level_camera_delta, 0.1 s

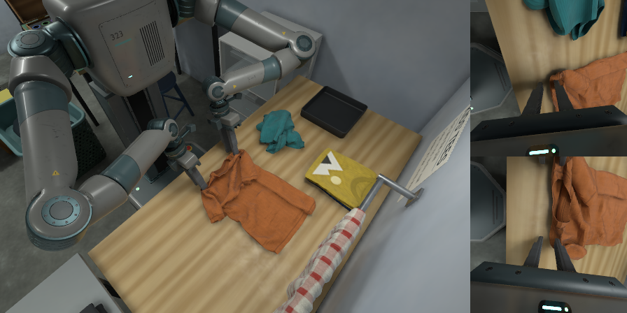R -128 799 444, 32 93 -16, 68 -34 -65, 30. L -15 798 591, 21 94 -28, 72 -35 -61, 30. Base. Camera 1608, 0 82 57, 100 0 0

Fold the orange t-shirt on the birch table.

R497501503 L497500502500500500500 B500500500
